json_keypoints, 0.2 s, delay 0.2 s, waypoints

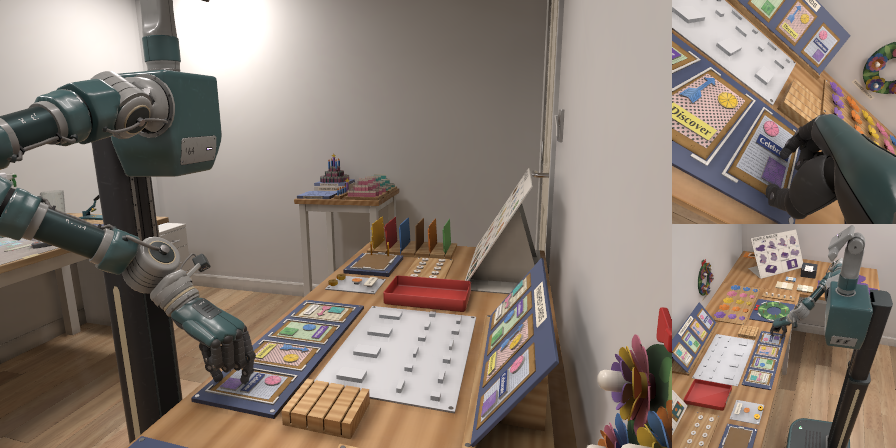R 339 -303 21, 9 0 -100, 100 -4 9, 21, tips 15 22 124, 15 72 125, 7 43 71, -10 40 61, -22 40 55. Base. Camera 740 -919 420, -31 93 -21, 95 31 -4
{"arm": {"points": [328.3, -302.5, 140.1, 318.5, -302.1, 18.8, 359.1, -303.8, 22.3], "thumb": [15.2, 21.7, 123.8], "index": [15.4, 71.9, 125.1], "middle": [6.8, 43.2, 71.0], "ring": [-10.0, 40.2, 61.4], "little": [-21.8, 40.0, 54.7]}, "base": [0.0, 0.0, 0.000]}

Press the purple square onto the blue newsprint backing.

{"arm": {"points": [328.1, -305.9, 146.2, 296.7, -304.1, 28.5, 337.9, -305.8, 24.8], "thumb": [15.4, 21.7, 123.9], "index": [15.4, 72.0, 125.1], "middle": [5.8, 43.2, 73.7], "ring": [-10.0, 40.2, 65.4], "little": [-21.4, 39.5, 58.5]}, "base": [-0.9, -0.1, -0.001]}
